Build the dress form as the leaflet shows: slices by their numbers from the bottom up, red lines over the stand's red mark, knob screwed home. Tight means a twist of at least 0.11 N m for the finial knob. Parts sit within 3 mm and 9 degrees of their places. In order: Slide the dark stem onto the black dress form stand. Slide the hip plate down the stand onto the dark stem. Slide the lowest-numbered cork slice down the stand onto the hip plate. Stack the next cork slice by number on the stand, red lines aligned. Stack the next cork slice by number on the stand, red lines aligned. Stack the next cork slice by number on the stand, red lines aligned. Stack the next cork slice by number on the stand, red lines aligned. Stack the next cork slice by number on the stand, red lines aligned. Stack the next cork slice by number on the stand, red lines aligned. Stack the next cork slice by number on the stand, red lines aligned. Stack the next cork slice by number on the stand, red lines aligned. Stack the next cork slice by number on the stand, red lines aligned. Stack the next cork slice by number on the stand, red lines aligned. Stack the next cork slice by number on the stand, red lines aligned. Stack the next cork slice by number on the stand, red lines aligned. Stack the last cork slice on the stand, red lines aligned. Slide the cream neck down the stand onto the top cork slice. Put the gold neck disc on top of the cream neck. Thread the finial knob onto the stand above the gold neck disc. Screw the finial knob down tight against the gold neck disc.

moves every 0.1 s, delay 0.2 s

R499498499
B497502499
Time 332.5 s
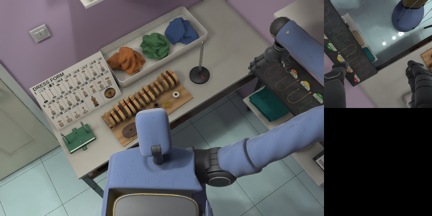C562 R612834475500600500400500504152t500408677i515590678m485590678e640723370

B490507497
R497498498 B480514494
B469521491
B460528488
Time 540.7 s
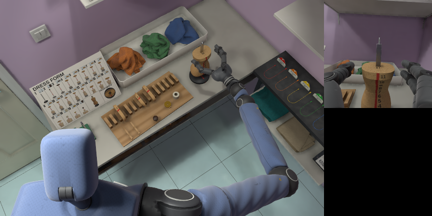C562 R539850509445501583583500555127t500424677i515573678m485575678e599817330

R466485470494481475500e523454510
R457492477493481474500e513461523
R451497482493480473500
R449500485492480472500
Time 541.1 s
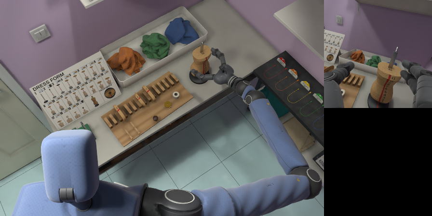C562 R532844495434522572569482570127t500424677i515574678m485574678e612799327

R447501486492480472500
R445502486492480472500
R443502485492479471500e477470569
R440504484492480471500e469470574
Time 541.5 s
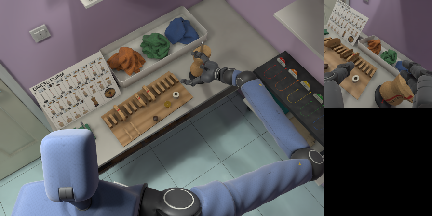C562 R513845487432553551539468586127t500424677i515574678m485574678e612787342

R436505483493481472500e461474575
R433510482494484476500e455484570
R433512481495488482500e454494559
R433514479496492487500e455500549
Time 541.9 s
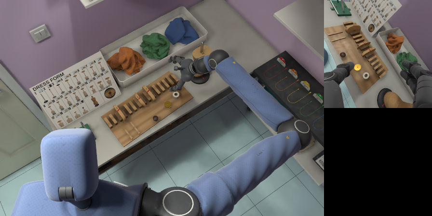C562 R489849479447579529502467594127t500424677i515574678m485574678e600776368

R434515478497494490500e455504543
R434518479498494491500e452506541
R435519480498493490500e446505542
R437520481497492488500e440498545
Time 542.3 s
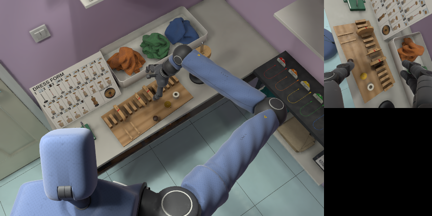C562 R463855470461590519483473595127t500424677i515574678m485574678e582776388

R442521482496491486500e435478550
R448522484497490485500e430470549
R454522487497489484500e425478542
R458524487496489484500e422493533
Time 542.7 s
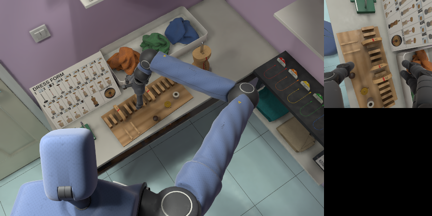C562 R438865462474596512469480593127t500424677i515574678m485574678e557774406

R461523488496490484500e421492528
R466523489497491486500e426482524
R474520492498493489500e439477518
R486514496499496494500e463483510
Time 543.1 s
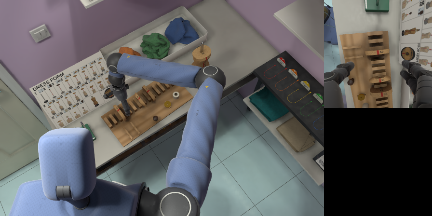C562 R421875456494600505452493587127t500424677i515574678m485574678e526767420

R495507498e482490505
Re495495502
R501499499501500500500
hold
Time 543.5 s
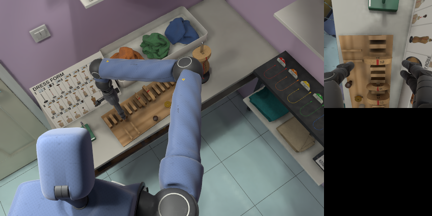C562 R414882454504600503446500584127t500424677i515574678m485574678e508759425

R498499499
hold
hold
hold
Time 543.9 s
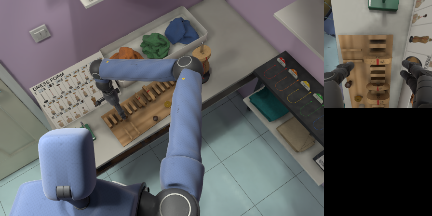C562 R415882454504600504446499584127t500424677i515574678m485574678e508759425

hold
R500500499
hold
R500499499
hold
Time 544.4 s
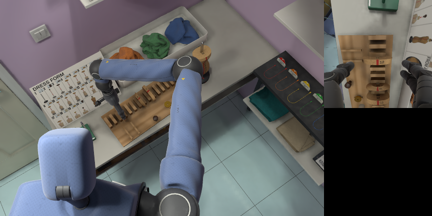C562 R415882454504600504446499584127t500424677i515574678m485574678e508759425

hold
R499508498t500501500e494499501
R499519497i500499500m500499500e489498502
R499531497499499500500e489508500
R499537497e490520498
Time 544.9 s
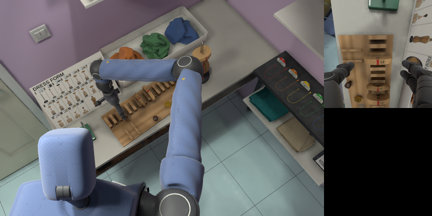C562 R415885454504600503446499584127t500425677i515574678m485574678e507758425

R499532498
R500521499501500500500
R499508499
hold
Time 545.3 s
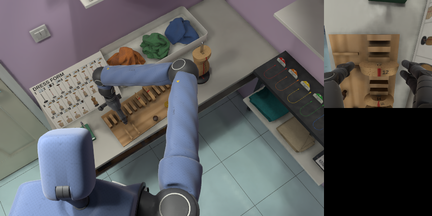C562 R415898453504600502445501584126t500425677i515573678m485573678e504764425

hold
hold
hold
R499499500t500508500i500492500m500491500
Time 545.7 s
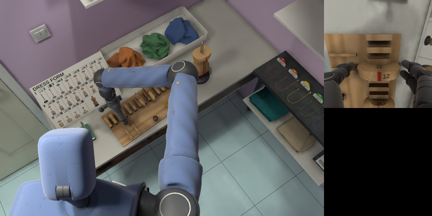C562 R415900453504600503445500584126t500425677i515573678m485573678e504766424

R498499501t500511500i500488500m500488500
Rt500510500i500488500m500488500
Rt500507500i500488500m500488500
Rt500496500i500501500m500499500
R499499499t500499501i500503500m500496501
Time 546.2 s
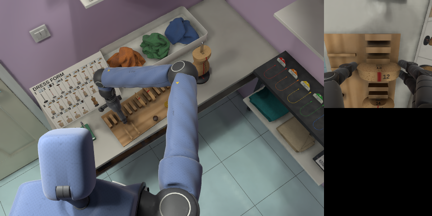C562 R415900453504600503445500584107t500434677i515562678m485564678e503766424

Rt500503501i500504500m500495501
Rt500503501i500498501m500496501
Rt500507500i500492500m500492500
Rm500491500
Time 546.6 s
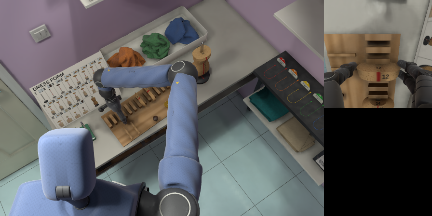C562 R414900453504600503445500584108t500432677i515562678m485563678e503766424

Rt500507500i500495500
Rt500508500m500489500
hold
R499496499
R499492499m500490500
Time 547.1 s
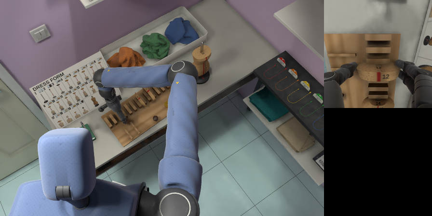C562 R414900453504600503445500584103t500433677i515556678m485562678e504766424

R498484499
R498476499
R500464500500501501500e509478503
R505455503500502503500
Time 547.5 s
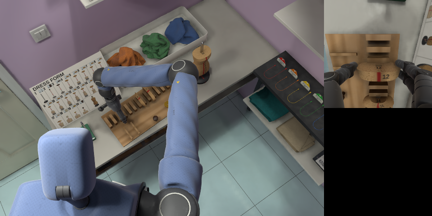C562 R415897453504600503445500584103t500434677i515556678m485562678e504764425

R514449508501505507500
R523450513502509512500e560479491
R530456517503511515500e573480484
R533463519503512517500e576486478
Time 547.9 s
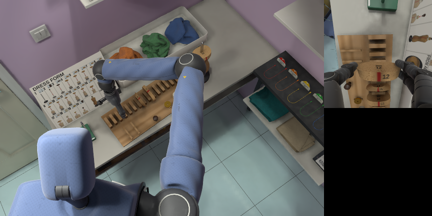C562 R417880455499600504448496585103t500434677i515556678m485562678e514754425

R534467520503512518500
R536467521503512518500
R538466522503512518500
R542465523503512517500e569504459
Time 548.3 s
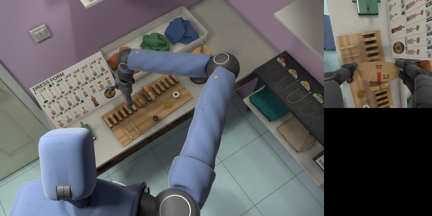C562 R429864463478597510465483592103t500434677i515556678m485562678e544748418

R547464524503510515500e563501458
R550465526503508513500e553500461
R552467525502507510500e545497464
R552467525502506509500e539495466
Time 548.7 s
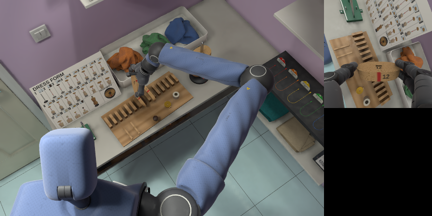C562 R446849474459589519486473595103t500434677i515556679m485562678e572748403

R552467525502506509500e534495469
R552468525502507510500e532499468
R553470524502508512500e531503467
R555473525504511516500
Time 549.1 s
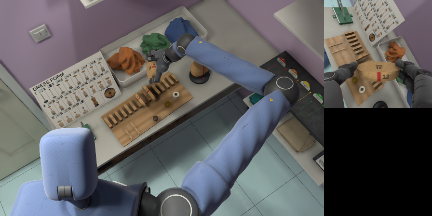C562 R468835485449582525499470595103t500434677i515556678m485562678e589746390

R556478524505515521500
R557483523506519526500
R555486521507520529500e528543446
R553490520507521530500e521544450
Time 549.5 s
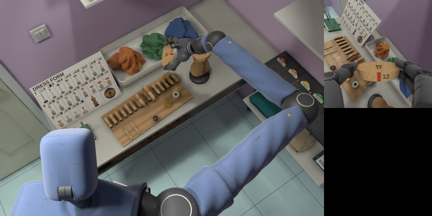C562 R490824497437569537520469593103t500434677i515556679m485562678e603750374

R550491520507521530500e514545455
R547496519507521529500e507548462
R543503517507520527500e500549470
R538509515507519526500e494550477
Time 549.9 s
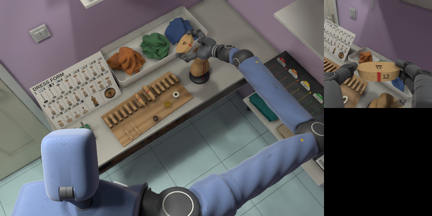C562 R513819507430538560556479580103t500434677i515556679m485562678e613766354

R532516512507517523500
R524521509506514519500
R514518505504509513500
R504512502502505507500
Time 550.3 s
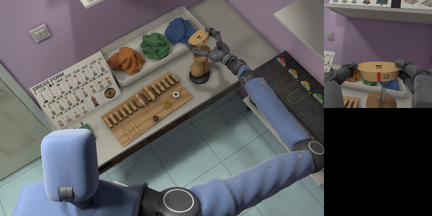C562 R532822516440507580580500560103t500434677i515556679m485562678e611788343

R500504500
R497502499
R498499499501501500500
hold
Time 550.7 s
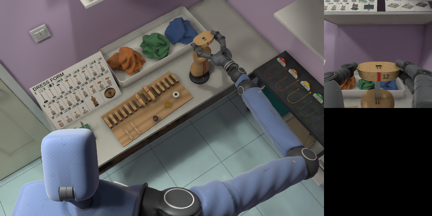C562 R535826517445501583583506555103t500434677i515556679m485562678e609792342

hold
hold
hold
hold
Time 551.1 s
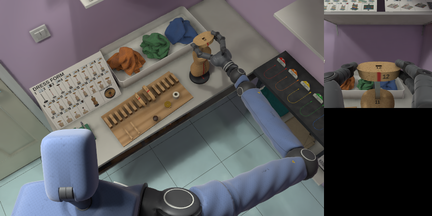C562 R535827517446500584584506554103t500434677i515556679m485562678e609793342

R497497500
hold
R497497499
hold
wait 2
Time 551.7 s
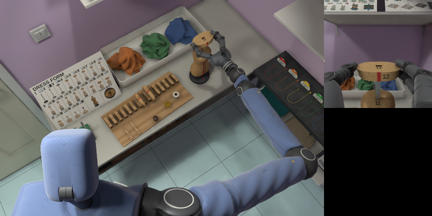C562 R534826517445500584584506554103t500434677i515556679m485562678e609793342

R498499499
R498500499
R497502499
R498503499500500499500
R498503499
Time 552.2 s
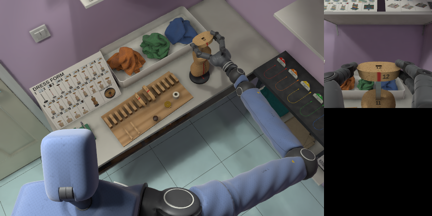C562 R534827517445500584584506554103t500434677i515556679m485562678e609793342

R498503499
R498504499
R499504499
R499504499
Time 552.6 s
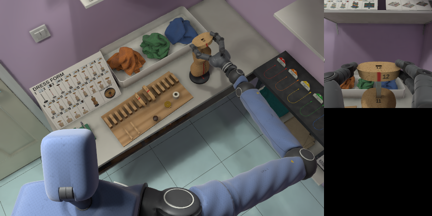C562 R534829517445500584584505554103t500434677i515556679m485562678e608794342

R499504498
R499504499
R499503499e498500503
R498503499
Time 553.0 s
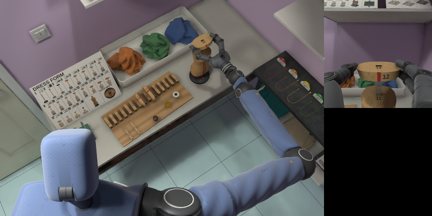C562 R534831517445500584584505554103t500434677i515556679m485562678e608796342

R499503499
R498504499
R499503499
R499502499
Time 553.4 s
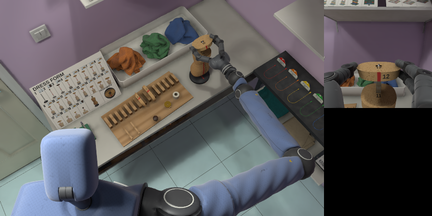C562 R534834517445501584584505554103t500434677i515556679m485562678e607796343

hold
hold
hold
R498501499
R498505499
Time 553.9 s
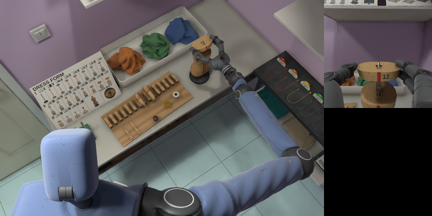C562 R534835517445501584584505554103t500434677i515556679m485562678e607796343

R499511499
R499515499
R498518499
R498518500
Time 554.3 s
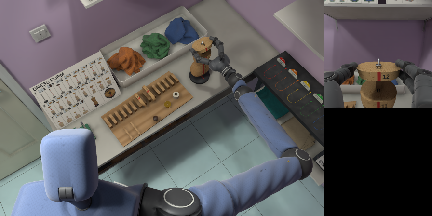C562 R534839517445500584584505555103t500434677i515556679m485562678e605799343

R499517499e494507505
R498513499
R499508500
R498505499
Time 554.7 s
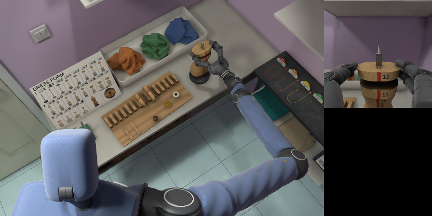C562 R534846517445501584584505555103t500434677i515556679m485562678e604801344

hold
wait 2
R499499498t500504500m500495500
R500499497t500499500m500500501
R500499496t500498500i500502500m500501500
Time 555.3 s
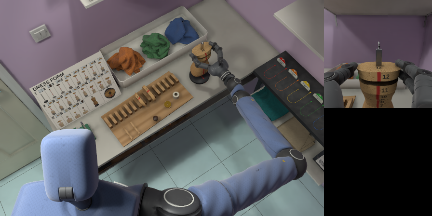C562 R534848517446500584584505554103t500434677i515556679m485562678e603802344

R500499496t500497500i500503500m500502500
R501498496t500496500i500505500m500503500
R501497496t500493500i500513500m500507500
R504495491t500490500i500520500m500515500
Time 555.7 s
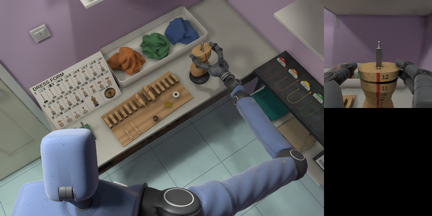C562 R534849516446501584584505554106t500432677i515557679m485565678e603802343

R507493484499500499500t500488500i500518500m500517500
R508490472499500495500t500491500i500514499m500511500
R504486463498499489500t500495500
R493485457496498479500t500496500e530457474
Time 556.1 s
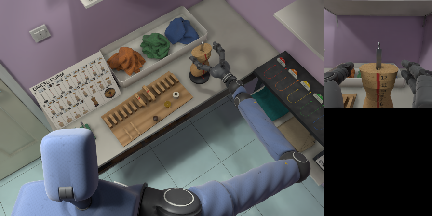C562 R537848513446501584584505554134t500421677i515576679m485579678e606801340

R479487456494496471500t500498500e528450482
R462494462493493464500t500499500i500501500e519455496
R449502470491490461500t500501500e508464515
R439508479489487460500e497472536
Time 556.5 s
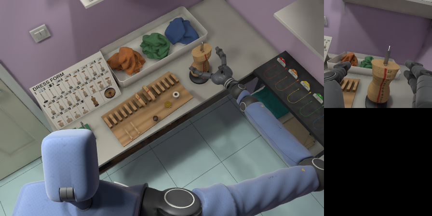C562 R535843496447519583582485556146t500414677i515582678m485584678e617785330

R436512484488485461500e487479553
R437515490488483464500e477482567
R441516495488481467500e467483577
R447516499488481471500e461481579
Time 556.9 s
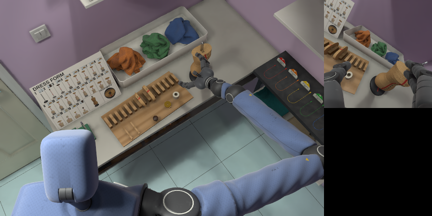C562 R513848485456555571554453570146t500415677i515583678m485584678e617774341

R453517502488483474500
R456517503488483476500
R457517504487483478500
R459517504487483480500
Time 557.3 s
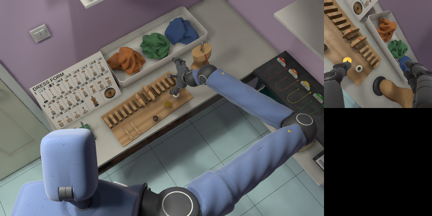C562 R492856483468579552514449585146t500415677i515583678m485584678e602768369

R460517504487483481500
R461518504487483482500
R462519505487483484500
R463522505486483485500
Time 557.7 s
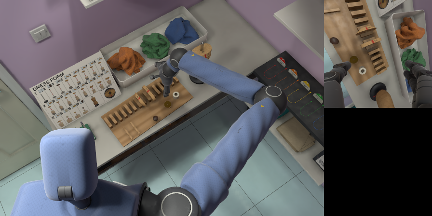C562 R476865483482593532479464591146t500415677i515583678m485584678e579763395

R466522504486483486500e424494542
R469524504488484488500e425491537
R477522503491488491500e437489528
R486514502495493495500e459491517
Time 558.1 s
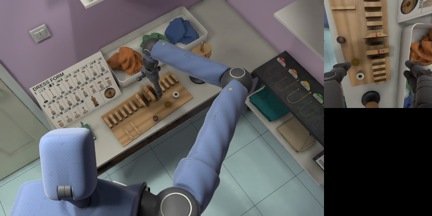C562 R461876485498599510448491585146t500415677i515583678m485584678e542760417

R495506500498498498500e480495508
R499502499
R499500499500500500500
hold
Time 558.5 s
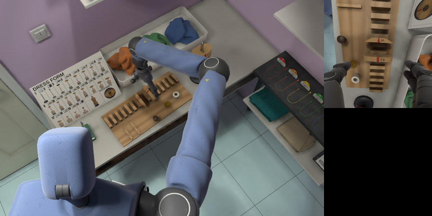C562 R457882485504600503441500580146t500415677i515583678m485584678e532756421

hold
hold
hold
hold
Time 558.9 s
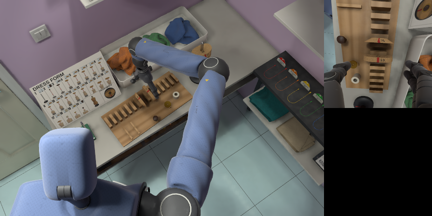C562 R456882485504600503440500580146t500415677i515583678m485584678e532757421

R500499499
hold
hold
hold
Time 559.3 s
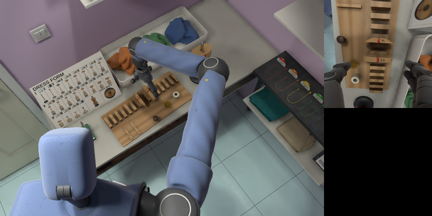C562 R457883485504600503440500580146t500415677i515583678m485584678e532757421

R499509498t500507500i500493500m500493500
R499520497t500512500i500488500m500489500
R499533497500499500500t500511500i500489500m500489500
R499538498t500507500i500489500m500489500
R499533498t500504500i500489500m500489500e491521498
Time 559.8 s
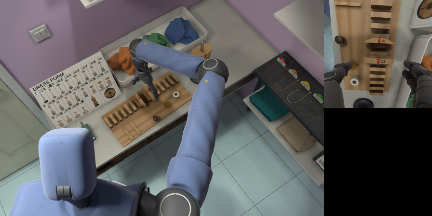C562 R457887485504600503440500580132t500422677i515576678m485577679e531759421

R499521498t500504500i500489500m500489500e493513499
R498509499t500506500i500490500m500489500
Rt500498500i500500499m500501500
Rt500500501i500499500m500501500
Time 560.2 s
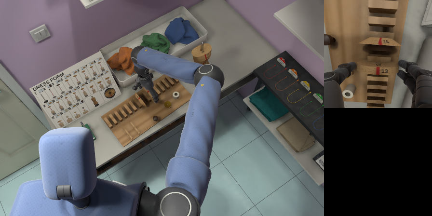C562 R457901485504600503440500580110t500430677i515563678m485563678e528768420

Rt500504501i500497500m500498500
R499499499i500495501m500495500
Rt500508500i500492500m500491500
Ri500492500
